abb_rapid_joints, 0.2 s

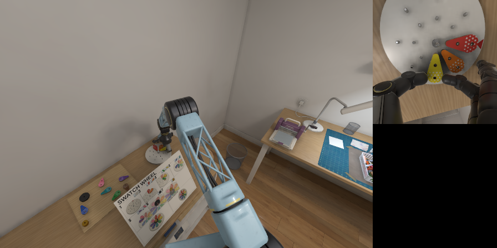R joints -15 64 -2 73 4 38 -9, 874 197 835, 8 3 -100, 94 34 9, 27, tips 0 -26 158, 30 99 175, 0 24 160, -30 100 175. Torso joints 594. Base. Camera 25 188 1757, 77 -15 -63, -19 -98 0
MoveAbsJ [-14.6,63.6,-2.1,73.3,3.9,38.2,-9.1], vmax, fine, tool0;
g_MoveTo 27.4;
Set_thumb [0.0,-26.5,157.7];
Set_index [30.3,99.2,174.9];
Set_middle [0.0,24.2,159.6];
Set_ring [-30.3,99.6,174.8];
Set_torso [594.3];
Set_base [0.0,0.0,0.0];

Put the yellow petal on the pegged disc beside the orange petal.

MoveAbsJ [-14.5,64.1,-2.1,73.2,3.9,37.7,-9.2], vmax, fine, tool0;
g_MoveTo 12.9;
Set_thumb [0.0,-21.7,155.6];
Set_index [30.3,98.9,175.0];
Set_middle [0.0,17.5,156.9];
Set_ring [-30.3,99.4,174.9];
